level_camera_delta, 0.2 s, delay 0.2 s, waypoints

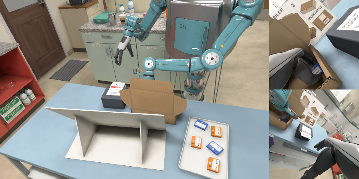R -113 532 978, 0 100 0, -69 0 -72, 96, tips 15 -12 123, 21 106 124, 4 106 125. L -23 657 677, 0 100 0, 34 0 94, 37, tips 15 -21 124, 21 -74 126, 4 -73 125. Base. Camera 676, -7 62 78, 99 11 0

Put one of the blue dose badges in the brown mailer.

R500499500 L500486500500500500502t500501500i500499500m500499500 B500500500
